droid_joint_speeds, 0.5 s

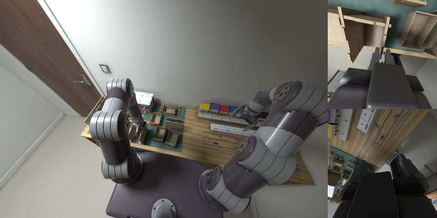R joints 26 29 9 98 0 44 21, 432 -369 365, -1 0 -100, -73 -69 0, 94. L joints 14 29 49 98 -1 4 -14, 347 262 165, 0 0 -100, -2 -100 0, 18. Torso joints 928. Base. Camera 15 15 964, 58 12 -81, 20 -98 0

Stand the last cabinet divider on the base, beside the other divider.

[0.00, -0.01, 0.03, -0.02, 0.00, 0.00, 0.00, 0.00, -0.48, 0.13, -0.31, -0.16, 0.04, 0.40, -0.58, 0.81, 0.000, 0.000, 0.000, 0.000]
